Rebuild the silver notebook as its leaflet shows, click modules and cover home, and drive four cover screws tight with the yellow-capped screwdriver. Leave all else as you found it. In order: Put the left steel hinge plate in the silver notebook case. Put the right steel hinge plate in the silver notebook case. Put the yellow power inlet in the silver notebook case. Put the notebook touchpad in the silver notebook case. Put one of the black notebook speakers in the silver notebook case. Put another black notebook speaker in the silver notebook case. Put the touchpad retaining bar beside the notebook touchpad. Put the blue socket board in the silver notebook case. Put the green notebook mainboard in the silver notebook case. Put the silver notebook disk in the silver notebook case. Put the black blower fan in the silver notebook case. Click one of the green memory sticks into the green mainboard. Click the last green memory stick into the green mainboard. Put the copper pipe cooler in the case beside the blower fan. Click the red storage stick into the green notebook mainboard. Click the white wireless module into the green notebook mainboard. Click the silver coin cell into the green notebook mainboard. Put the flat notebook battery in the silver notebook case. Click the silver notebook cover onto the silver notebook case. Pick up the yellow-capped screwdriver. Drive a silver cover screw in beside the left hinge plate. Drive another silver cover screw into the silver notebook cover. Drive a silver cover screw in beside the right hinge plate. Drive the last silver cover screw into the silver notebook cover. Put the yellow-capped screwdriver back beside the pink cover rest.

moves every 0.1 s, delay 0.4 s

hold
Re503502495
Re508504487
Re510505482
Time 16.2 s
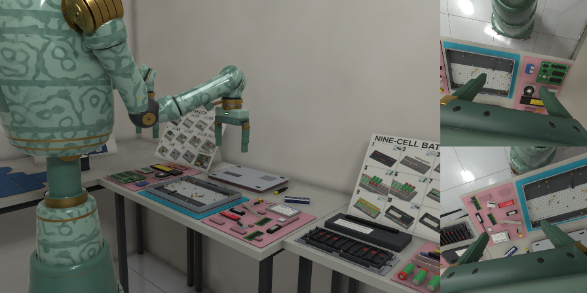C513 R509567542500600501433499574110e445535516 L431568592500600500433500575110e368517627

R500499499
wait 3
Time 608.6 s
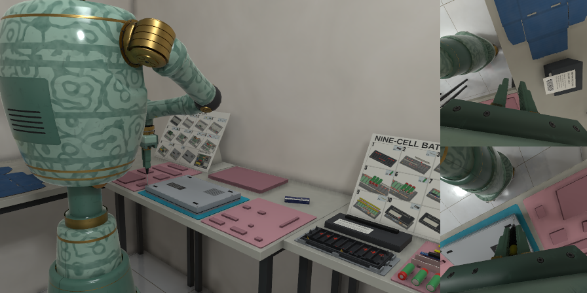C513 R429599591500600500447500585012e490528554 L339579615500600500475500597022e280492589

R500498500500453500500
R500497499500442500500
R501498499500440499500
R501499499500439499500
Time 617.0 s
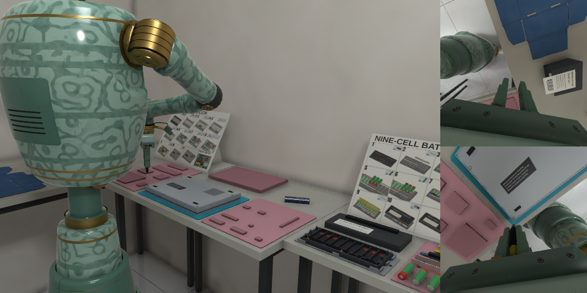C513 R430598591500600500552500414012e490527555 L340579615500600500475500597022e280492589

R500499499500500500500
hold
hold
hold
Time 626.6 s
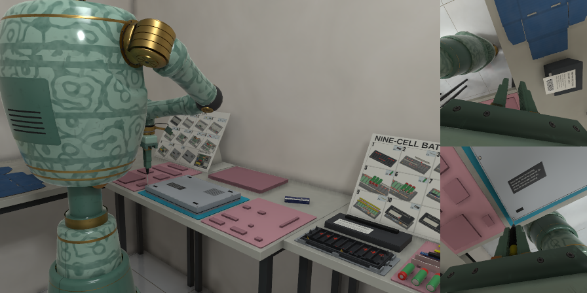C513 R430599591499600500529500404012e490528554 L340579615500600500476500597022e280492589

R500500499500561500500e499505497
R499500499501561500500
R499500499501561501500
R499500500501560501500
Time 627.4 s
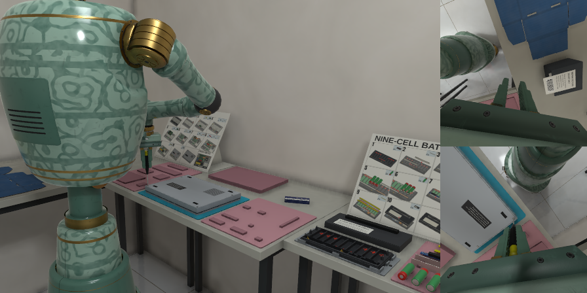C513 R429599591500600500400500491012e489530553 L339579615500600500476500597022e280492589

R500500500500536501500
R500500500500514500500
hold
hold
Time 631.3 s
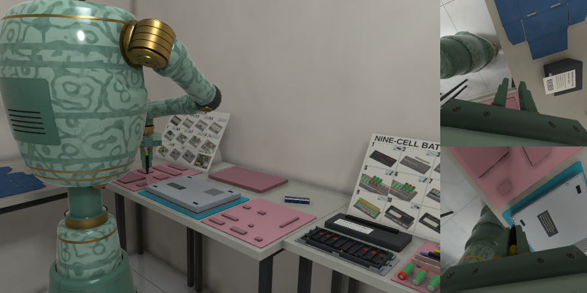C513 R429599592500600500581500559012e489527555 L339579615500600500475500597022e280492589

R500501500500556501500
R501501500500562501500
R501501499500563501500
R501501499500562501500e500506496
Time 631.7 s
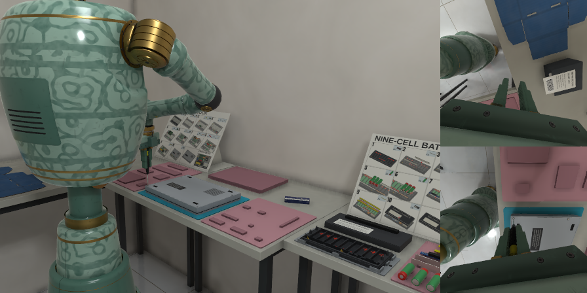C513 R429599592500600500566500575012e490527555 L339579615500600500475500597022e280492589

R500501499500562500500
R500501500500562500500
R500501500500562500500
R500501499500562500500
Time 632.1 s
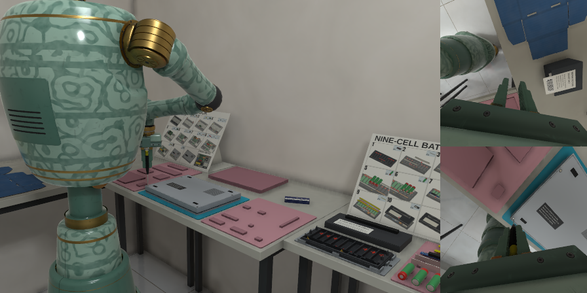C513 R430599592499600500600501496012e490528554 L339579615500600500476500597022e280492589

R500501499500563500500
R500501499500562500500
R500501499500562500500
R500501499501562500500
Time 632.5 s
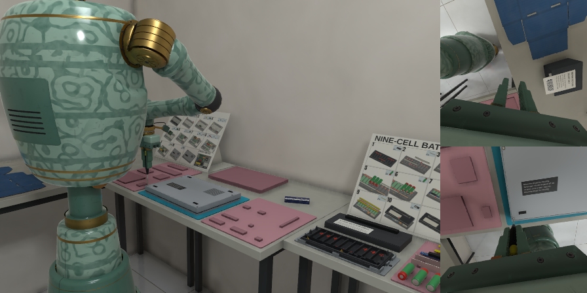C513 R430599592500600500559500420012e490529554 L339579615500600500475500597022e280492589

R500501499501562500500
R500501499501561501500
R500501499501561501500
R500501499500561501500
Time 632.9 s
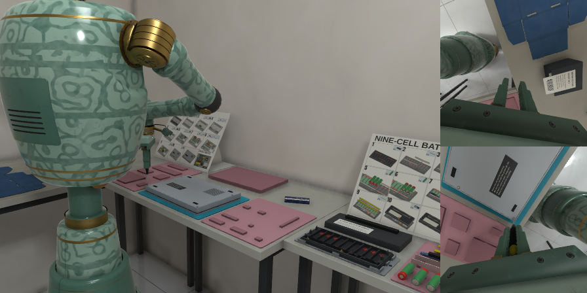C513 R429599591501600500474500403012e490529553 L339579615500600500475500597022e280492589

R500501500500562501500
R500501500500562501500
R500501500500562501500
R500501500500561501500
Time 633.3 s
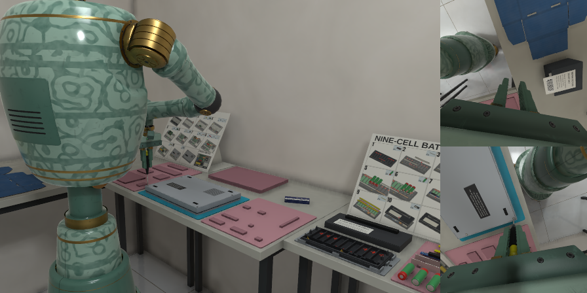C513 R429599591501600501409501458012e490530553 L339579615500600500476500597022e280492589

R499501500500562501500e498506496
R499501500500558500500
R500501500500536500500
R500501500500514501500
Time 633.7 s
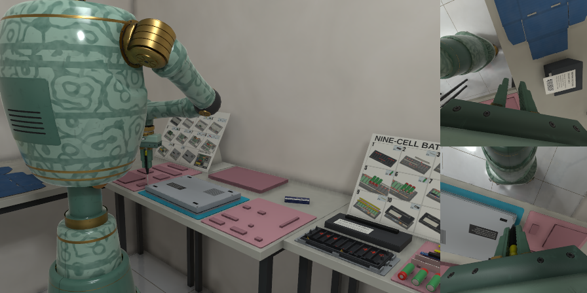C513 R429599591500600500410500544012e489531552 L339579615500600500475500597022e280492589

hold
hold
hold
hold
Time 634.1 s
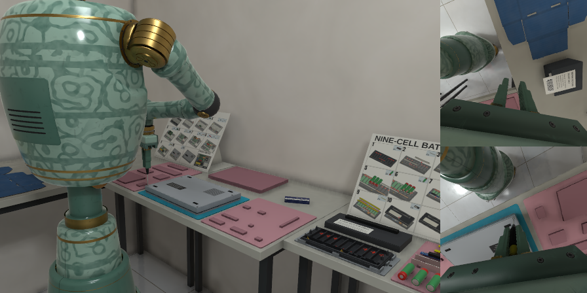C513 R429599591500600499447501585012e489532552 L339579615500600500475500597022e280492589

R500501499501496500500
R500500499500476500500
R500498499500453500500
R500497500500441499500
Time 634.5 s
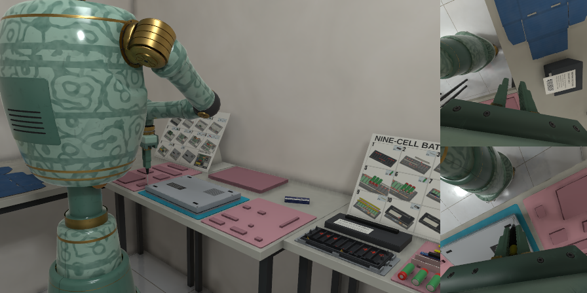C513 R429599591500600499447501585012e489532552 L339579615500600500476500597022e280492589

R500496500500438499500
R500496499499439499500
R500497499499439499500
R501498499500439500500
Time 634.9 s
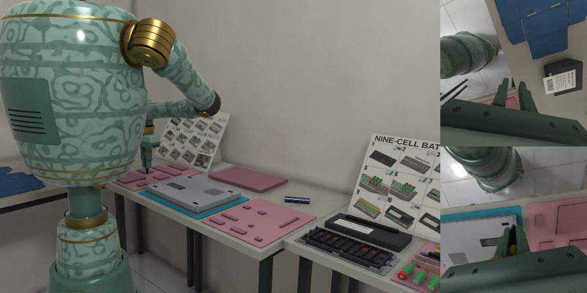C513 R429598591500600500406500533012e489531552 L339579615500600500476500597022e280492589

R501498500500439500500
R501498500500440500500e501501499
R501499500500440499500
R501500500500440500500
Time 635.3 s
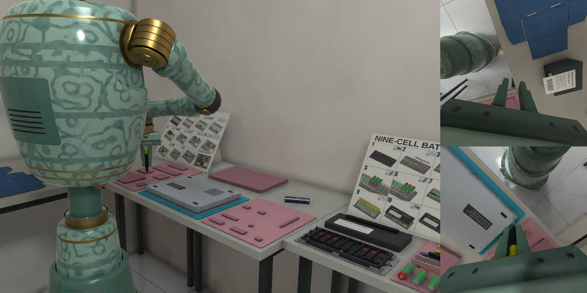C513 R429597591500600500415500447012e490530553 L339579615500600500475500597022e280492589

R501500501500439500500
R500499501500439500500
R500499500500439499500
R500500500500440499500
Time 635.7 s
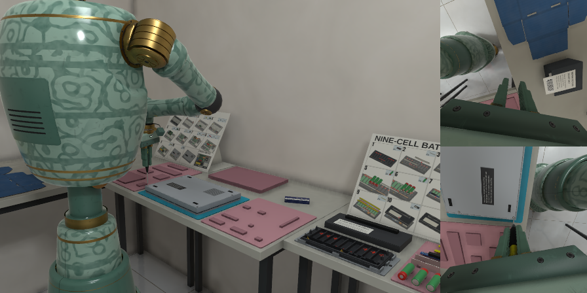C513 R430597591500600500487500401012e490529553 L339579615500600500476500597022e280492589

R500500500499440500500
R499500500499439500500
R499499500500439500500e498502500
R499499500500439499500
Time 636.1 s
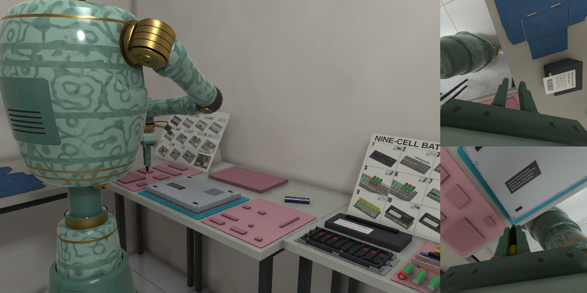C513 R430597592500600500560500420012e490528553 L339579615500600500475500597022e280492589

R500500499500439499500
R500500499500439500500
R499500499500443500500
R499499500500465500500
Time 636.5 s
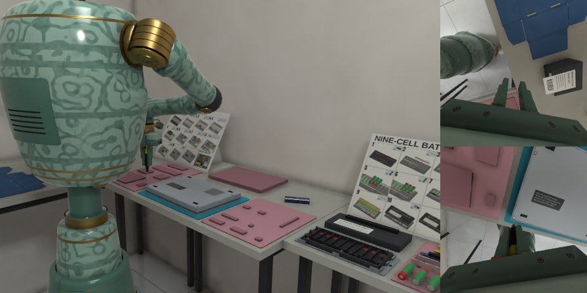C513 R429597592500600499600500507012e490528554 L339579615500600500476500597022e280492589

R500499500500486500500
hold
hold
hold
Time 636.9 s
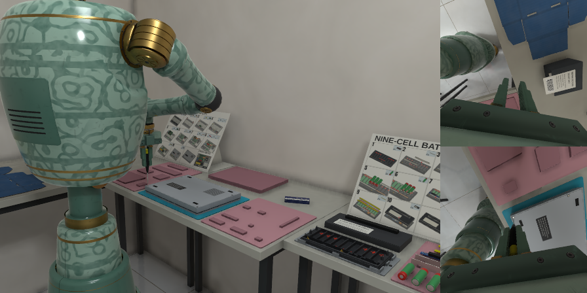C513 R429597591500600500575500566012e490528554 L339579615500600500476500597022e280492589

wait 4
R500501500
R500503500500498500500
R500504499500487500500
R500504499500475501500
R500503499500470501500
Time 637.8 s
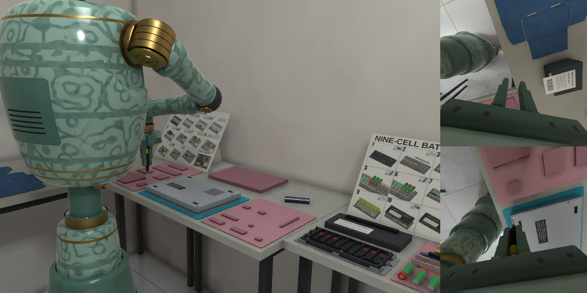C513 R429597592500600500575500567012e490528554 L339579615500600500475500597022e280492589

R500502500500476500500
R500501500500507500500
R500500500500540500500
R500500500500557500500
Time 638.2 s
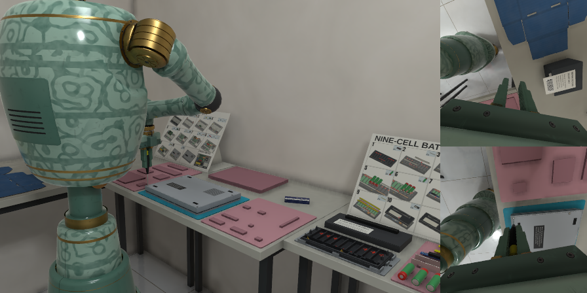C513 R429599591500600500552500585012e490529554 L339579615500600500476500597022e280492589

R501500500500561500500
R501500500500561500500
R500500500500561500500e499504497
R500500500501562500500
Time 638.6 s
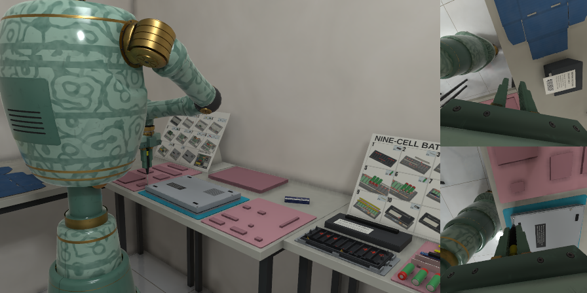C513 R429599592500600500581500558012e489529554 L339579615500600500475500597022e280492589

R501500499501561500500
R501500499501561500500
R500500499500561500500
R500500499500561501500
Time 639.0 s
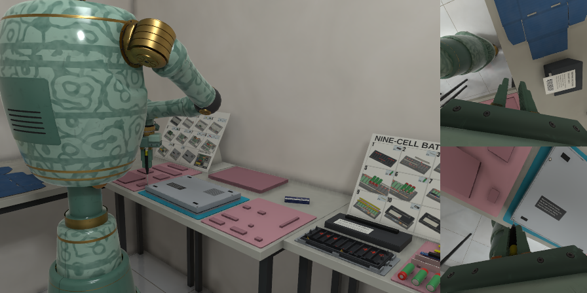C513 R429599592500600500593500463012e489530553 L339579615500600500475500597022e280492589

R500500499501562501500
R500500499500562501500
R500500499500561501500
R500501499500561501500
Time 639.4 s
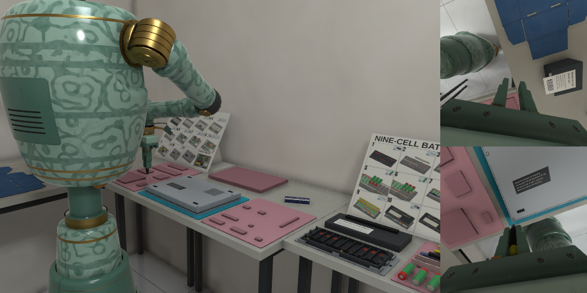C513 R430599591500600500541500409012e490531552 L339579615500600500475500597022e280492589

R500501499500561500500
R500500500499562500500
R500501500499561501500
R499501500500561501500
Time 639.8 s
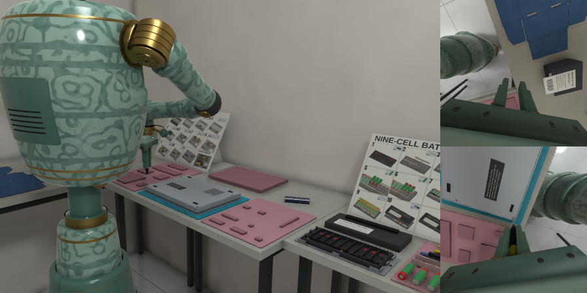C513 R430599591500600501455501411012e490532551 L339579615500600500476500597022e280492589

R499501499500561500500
R499501499500562500500
R499501500501561500500
R499501500501561500500
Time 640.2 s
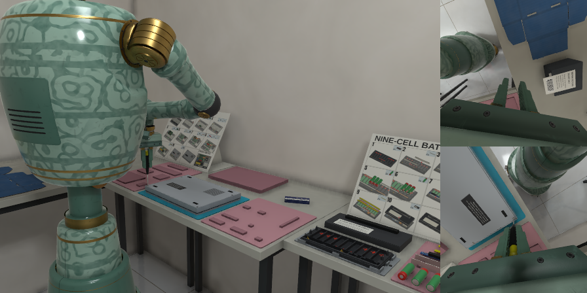C513 R429599591500600500402500479012e489532551 L339579615500600500475500597022e280492589

R500501500501558500500e498506496
R500501500501537501500
R500501500500514501500
R500501500500503500500
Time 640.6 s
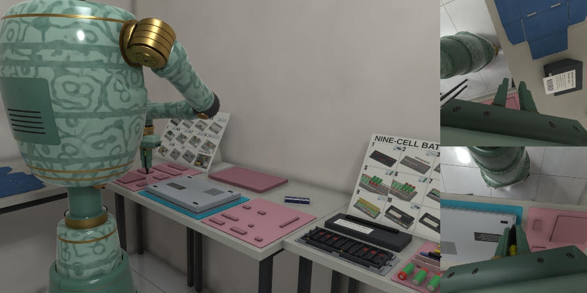C513 R429599591501600500429501571012e488533551 L339579615500600500475500597022e280492589

hold
hold
hold
R500499499500475500500
